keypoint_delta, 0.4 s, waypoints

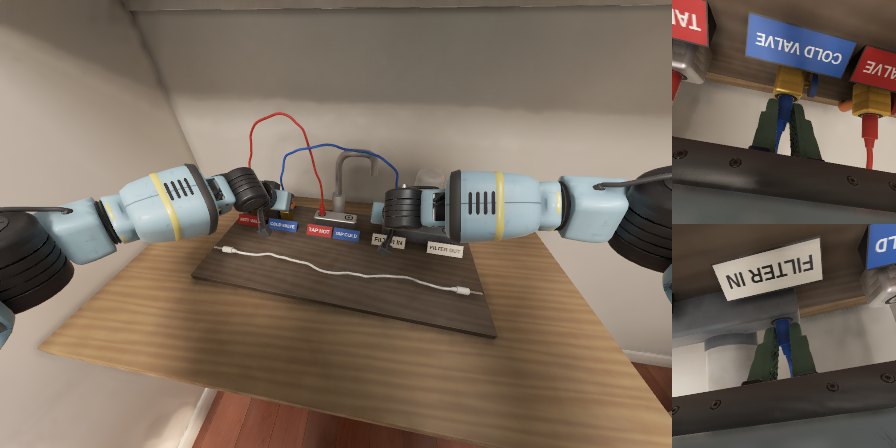R 153 397 470, 14 70 70, -98 0 20, 14. L -155 397 537, 15 70 70, -98 0 21, 14. Base. Head -3 41. Camera 480, 0 66 75, 100 0 0

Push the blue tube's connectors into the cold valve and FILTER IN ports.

R501496502524502493473502503 L502495501473502503523502493 B499500500
